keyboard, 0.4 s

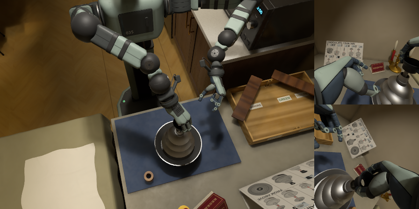R 64 777 338, 1 100 -2, 69 -2 -72, 36, tips 13 14 104, 18 62 105, 3 64 105, -10 60 102. L 174 792 423, -56 62 -55, -69 1 72, 38, tips 13 -5 104, 13 -74 105, 5 -37 62, -8 -34 55. Base. Camera 1113, -3 88 47, 100 4 0

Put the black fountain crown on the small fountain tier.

R> f25 s1 x15 L> f1
